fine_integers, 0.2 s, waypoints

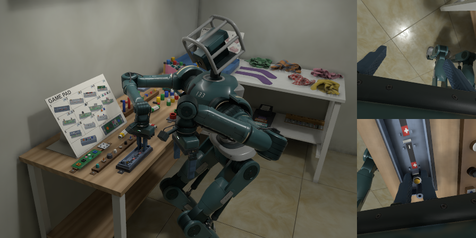R 361 -38 27, 0 0 -100, 70 -72 0, 19. L 352 432 237, 0 0 -100, 0 -100 0, 110. Base. Camera 718 1233 838, -35 -83 -44, -93 37 5
36055,-3788,2702,29077,11829,-92,1853,35206,43228,23675,-31415,-7,-1,11000,0,0,0

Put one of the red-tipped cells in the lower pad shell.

36046,-3859,3969,29076,11829,-95,2953,35193,43205,23660,-31416,-9,0,11000,-17,9,-1
